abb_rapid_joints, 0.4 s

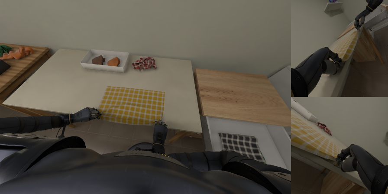R joints 16 26 -101 113 -60 -99 99, 306 -41 823, 58 -3 -82, 82 -3 58, 0, tips 14 51 119, 22 57 125, 4 60 126, -13 56 122, -28 58 110. L joints 9 85 -74 93 22 49 21, 301 364 824, 28 -42 -86, -47 73 -50, 0, tips 11 -56 116, 21 -49 122, 3 -64 127, -13 -57 122, -29 -59 110. Torso joints 766. Base. Head 8 58. Camera 118 10 1463, 52 7 -85, 14 -99 0
T_ROB_R: MoveAbsJ [16.4,25.7,-101.3,112.5,-59.7,-99.4,98.6], vmax, fine, tool0;
T_ROB_R: g_MoveTo 0.0;
T_ROB_R: Set_thumb [13.8,50.9,119.1];
T_ROB_R: Set_index [22.3,57.4,125.1];
T_ROB_R: Set_middle [3.9,59.8,125.7];
T_ROB_R: Set_ring [-12.5,56.4,122.0];
T_ROB_R: Set_little [-28.1,58.3,109.6];
T_ROB_L: MoveAbsJ [8.6,85.3,-74.0,93.3,21.7,48.7,21.3], vmax, fine, tool0;
T_ROB_L: g_MoveTo 0.0;
T_ROB_L: Set_thumb [10.6,-56.1,116.3];
T_ROB_L: Set_index [21.5,-49.4,122.4];
T_ROB_L: Set_middle [3.1,-63.6,126.7];
T_ROB_L: Set_ring [-12.6,-56.6,121.6];
T_ROB_L: Set_little [-28.6,-58.7,109.9];
Set_torso [765.7];
Set_base [0.0,0.0,0.0];
Set_head [8.0,58.0];

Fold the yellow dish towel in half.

T_ROB_R: MoveAbsJ [16.4,25.7,-101.3,112.5,-59.7,-99.5,98.6], vmax, fine, tool0;
T_ROB_R: g_MoveTo 29.5;
T_ROB_R: Set_thumb [15.2,25.3,123.9];
T_ROB_R: Set_index [21.1,68.3,125.1];
T_ROB_R: Set_middle [3.8,67.4,125.0];
T_ROB_R: Set_ring [-12.5,67.5,121.7];
T_ROB_R: Set_little [-28.1,69.3,109.6];
T_ROB_L: MoveAbsJ [8.6,85.4,-74.0,93.3,21.8,48.7,21.2], vmax, fine, tool0;
T_ROB_L: g_MoveTo 34.5;
T_ROB_L: Set_thumb [15.9,-23.2,124.8];
T_ROB_L: Set_index [21.1,-69.4,125.4];
T_ROB_L: Set_middle [4.1,-68.3,125.2];
T_ROB_L: Set_ring [-12.6,-68.8,121.6];
T_ROB_L: Set_little [-27.2,-70.5,109.6];
Set_base [0.1,0.0,0.0];
